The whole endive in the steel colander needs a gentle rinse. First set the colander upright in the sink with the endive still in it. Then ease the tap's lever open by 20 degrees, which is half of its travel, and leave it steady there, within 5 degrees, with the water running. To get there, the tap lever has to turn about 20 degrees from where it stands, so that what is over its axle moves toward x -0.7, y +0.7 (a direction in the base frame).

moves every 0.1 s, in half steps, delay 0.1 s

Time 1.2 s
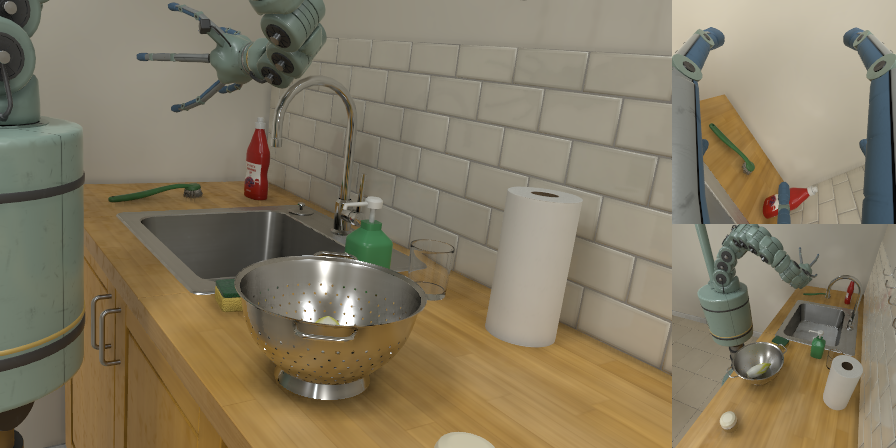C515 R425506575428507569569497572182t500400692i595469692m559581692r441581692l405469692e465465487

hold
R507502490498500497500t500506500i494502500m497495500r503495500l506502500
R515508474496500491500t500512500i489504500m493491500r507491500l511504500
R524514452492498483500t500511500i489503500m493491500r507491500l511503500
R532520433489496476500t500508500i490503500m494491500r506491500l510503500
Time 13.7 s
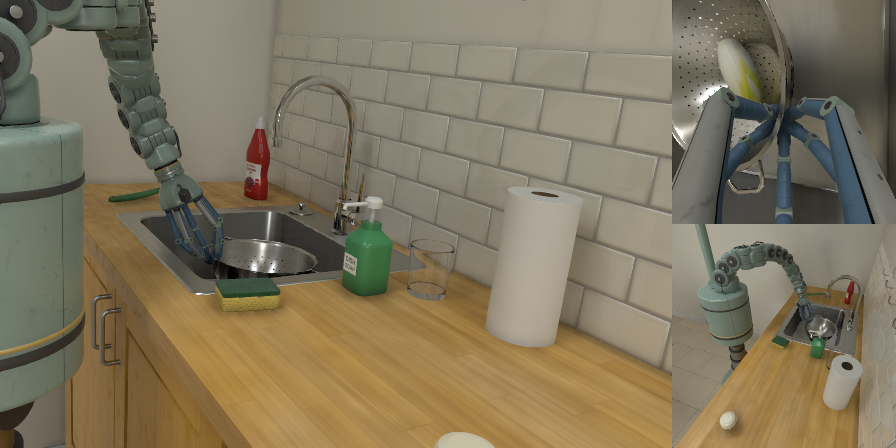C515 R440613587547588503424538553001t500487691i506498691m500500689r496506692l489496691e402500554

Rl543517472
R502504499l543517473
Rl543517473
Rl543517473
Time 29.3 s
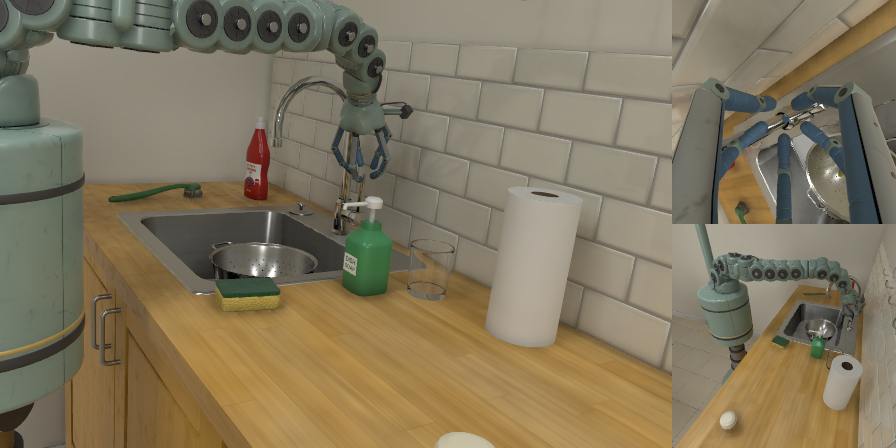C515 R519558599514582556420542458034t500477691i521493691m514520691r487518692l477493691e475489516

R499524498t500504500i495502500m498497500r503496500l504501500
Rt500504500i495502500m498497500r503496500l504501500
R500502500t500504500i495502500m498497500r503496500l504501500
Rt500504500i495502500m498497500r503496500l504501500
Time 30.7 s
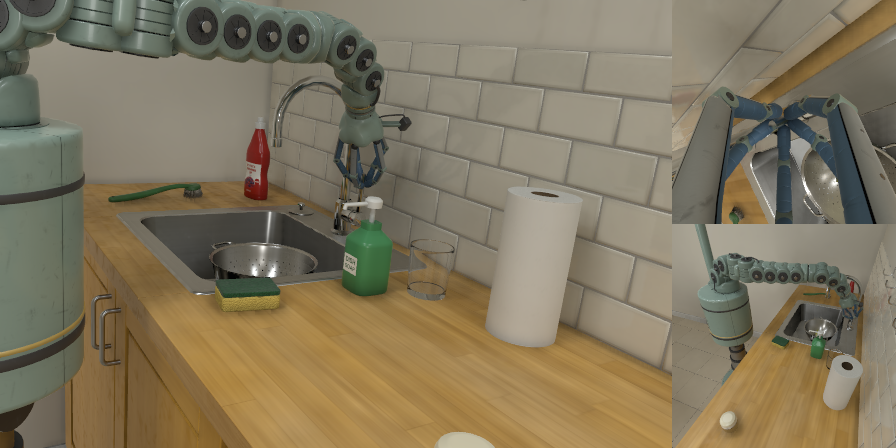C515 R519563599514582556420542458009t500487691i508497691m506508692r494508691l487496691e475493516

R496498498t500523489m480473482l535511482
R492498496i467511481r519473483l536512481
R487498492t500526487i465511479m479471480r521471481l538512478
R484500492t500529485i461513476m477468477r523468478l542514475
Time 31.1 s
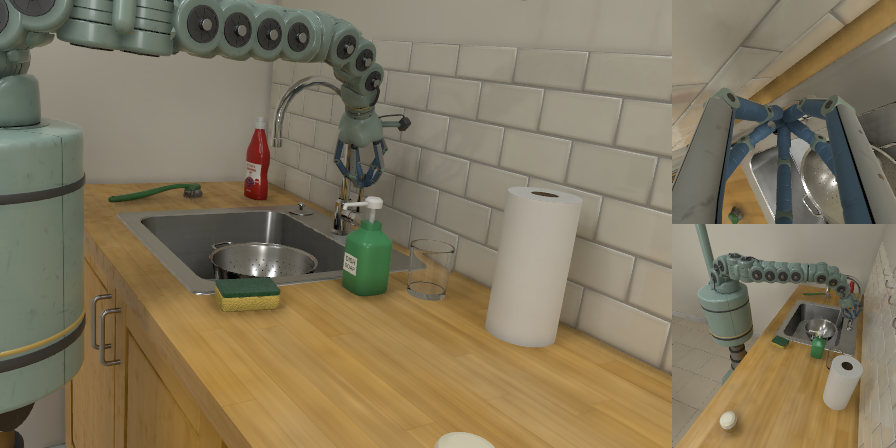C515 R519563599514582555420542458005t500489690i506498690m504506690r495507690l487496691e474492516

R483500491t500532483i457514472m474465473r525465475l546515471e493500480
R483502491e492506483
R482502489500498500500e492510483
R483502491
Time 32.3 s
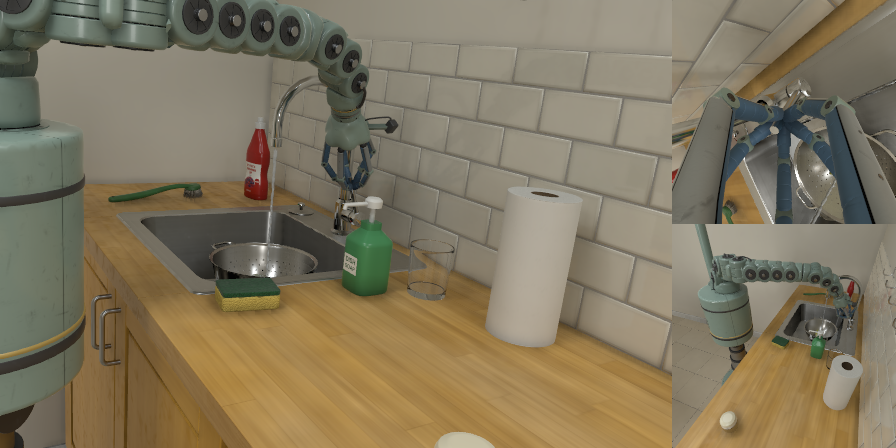C515 R513565595515582556420543458003t500490690i506498690m503504689r495506690l488496691e471491509

hold
hold
hold
Ri457514471r524465474
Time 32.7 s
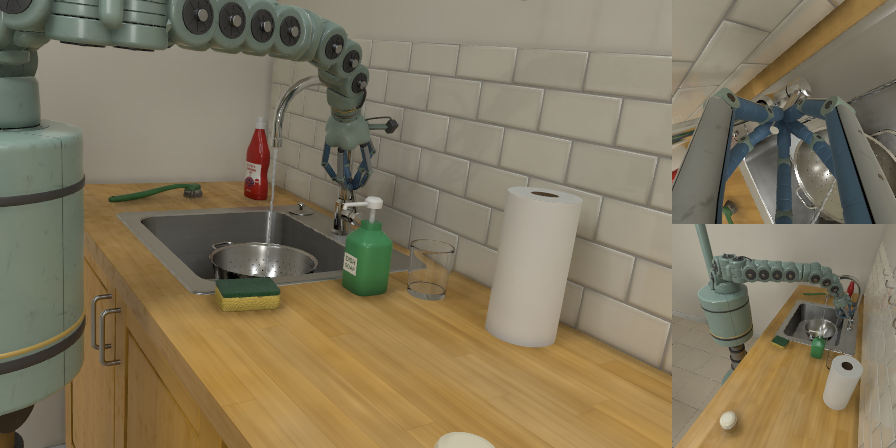C515 R513565595515582555420543457003t500490690i506498690m503504689r495506690l488496691e471491509

Rr524465474l547515469
Rt500530484r524465474l547515469
Rr524465474l547515469
Rr524465474l548514469
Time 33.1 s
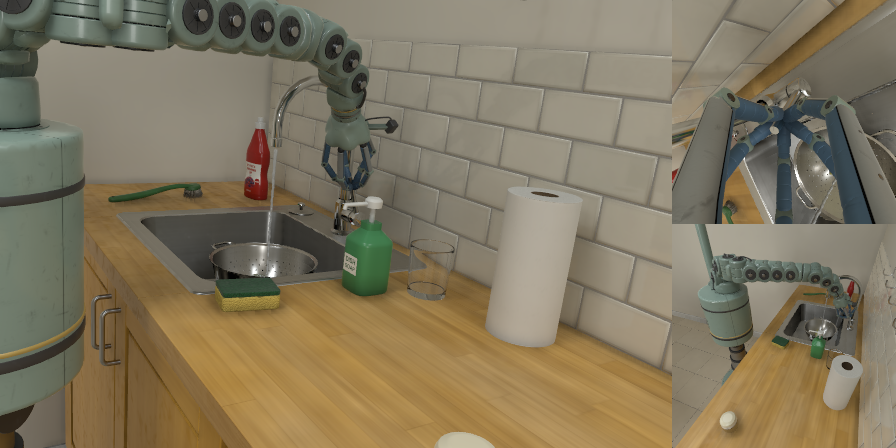C515 R513565595515582555420543457003t500490690i506498690m503504689r495506690l488496691e471491509

Rr523465474l548514469
Rr523465474l548514469
Rr523465474l548514469
Rr523465475l548514469
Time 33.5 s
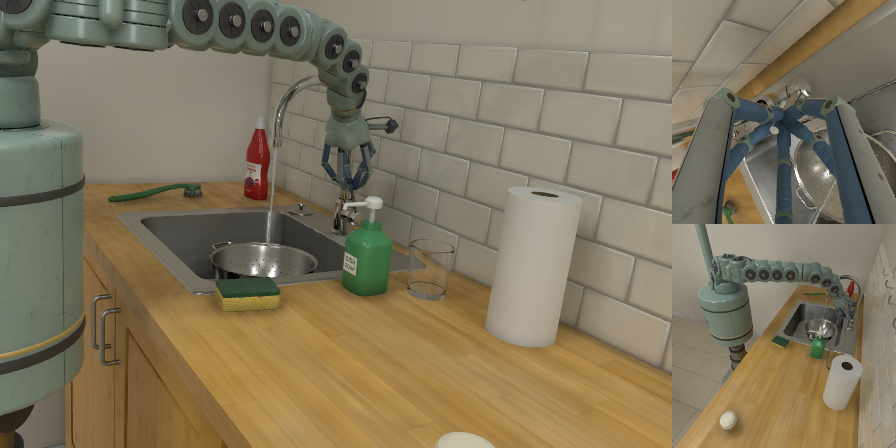C515 R513565595515582555420543457003t500490690i506498690m503504689r495506690l488496691e471491510

Rr523465475l548514469
Rr523465475l548514469
Rr523465474l548514468
Rr523465474l548514468
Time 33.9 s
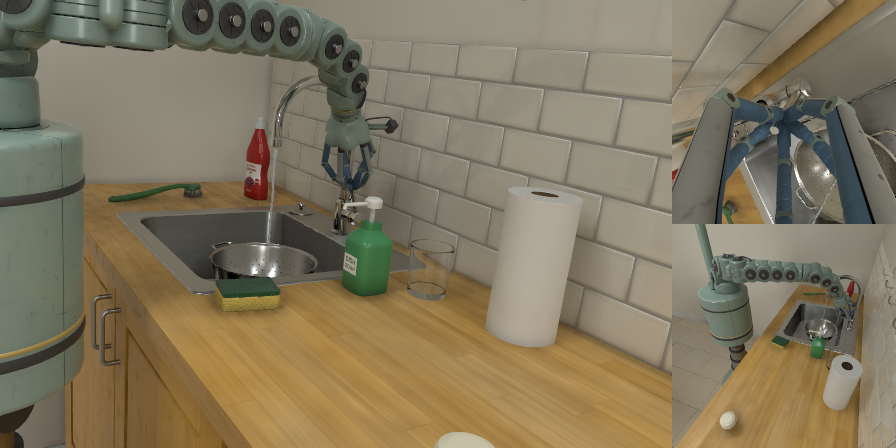C515 R513565595515582555420543457003t500490690i506498690m503504689r495506690l488496691e471491510

Rr523465475l548514469
Rr523465475l548514469
Rr523465475l548514469
Rr523465474l548514468
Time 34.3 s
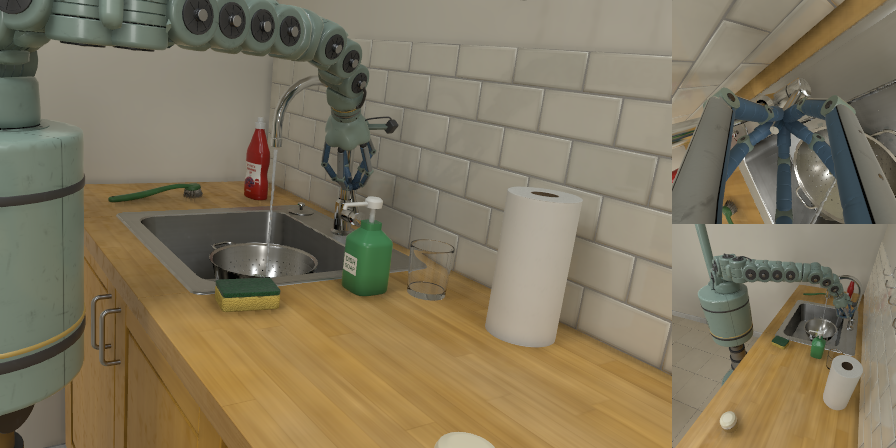C515 R513565595515582555420543457003t500490690i506498690m503504689r495506690l488496691e471491510

Rr523465474l548514468
Rr523465474l548514468
Rr523465475l548514469
Rr523465475l548514469
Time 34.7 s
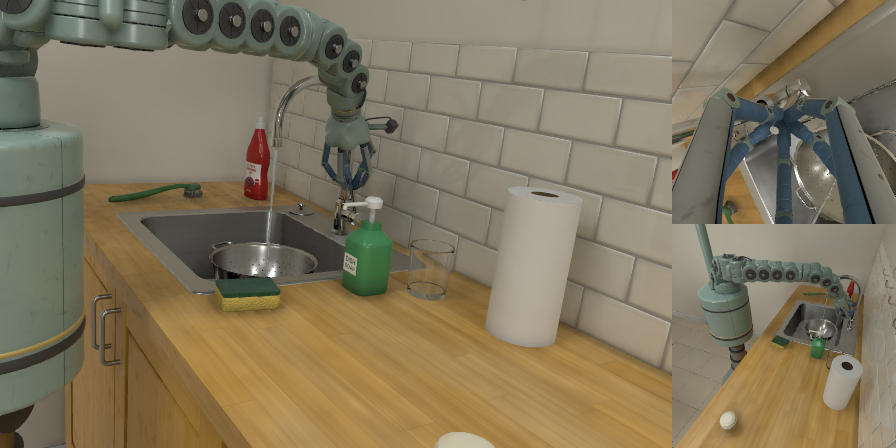C515 R513565595515582555420543457003t500490690i506498690m503504689r495506690l488496691e471491510

Rr522465475l548514468
Rr522464475l549514468
Rr522464475l549514468
Rr522464475l549514468
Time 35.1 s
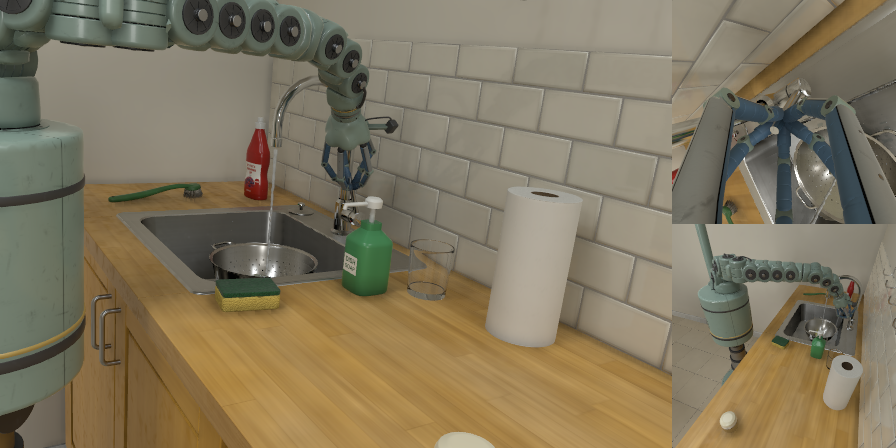C515 R513565595515582555420543457003t500490690i506498690m503504689r495506690l488496691e471491510

Rr522464475l548514468
Rr522464475l548514468
Rt500529485r522464475l549514468
Rr522464475l549514468
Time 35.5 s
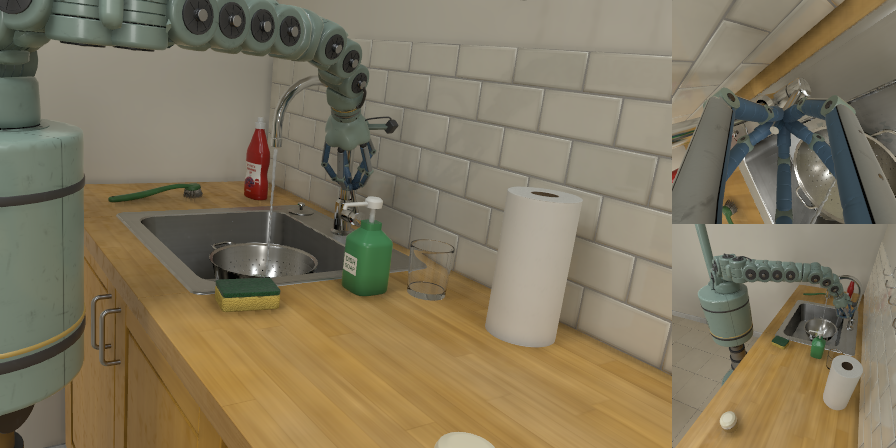C515 R513565595515582555420543457003t500490690i506498690m503504689r495506690l488496691e471491510

Rr522464475l549514468
Rr522464475l549514468
Rr522464475l549514468
Rr522464475l549514468
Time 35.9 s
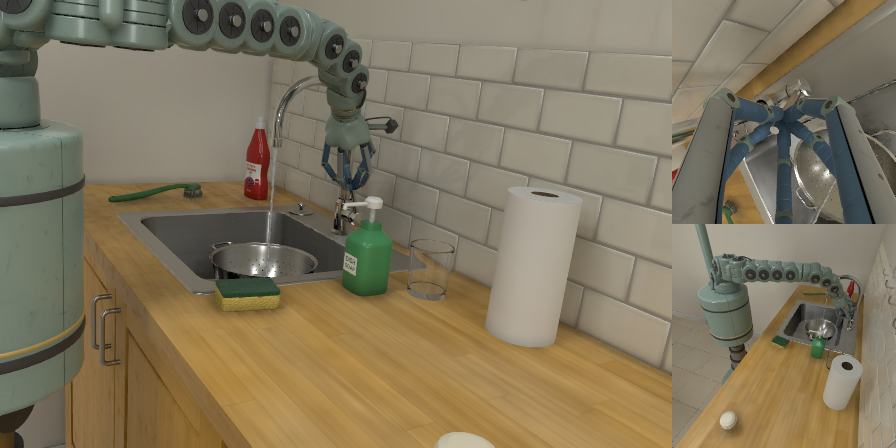C515 R513565595515582555420543457003t500490690i506498690m503504689r495506690l488496691e471491509

Rr522464475l549514468
Rr522464475l549514468
Rr522464475l549514468
Rr521464475l549514468
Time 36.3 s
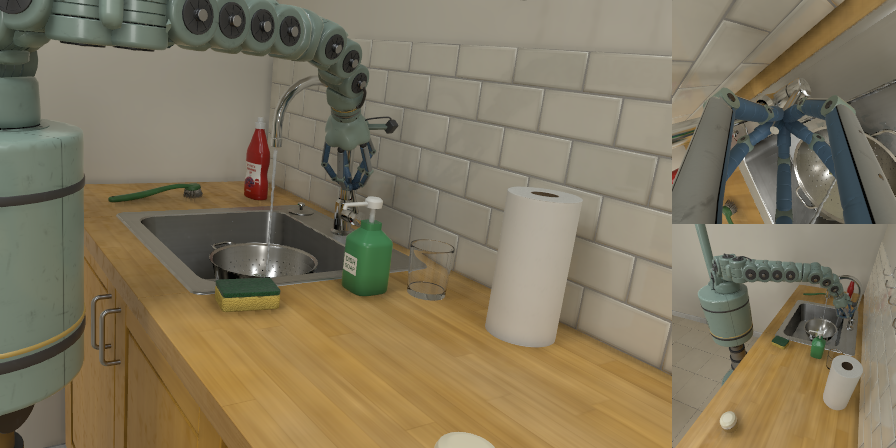C515 R513565595515582555420543457003t500490690i506498690m503504689r495506690l488496691e471491509

Rr521464475l549514467
Rr521464475l549513467
Rr521464475l549513467
Rr521464475l549513467
